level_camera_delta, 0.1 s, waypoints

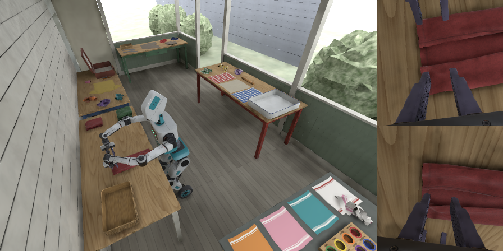R -848 1422 1228, 21 90 -39, 89 -2 45, 36. L -797 1424 1124, -15 92 35, 90 -3 44, 35. Base. Camera 1506, -3 64 77, 100 5 0

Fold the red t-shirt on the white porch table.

R485543492499499502500 L484543493498500502500 B499500500
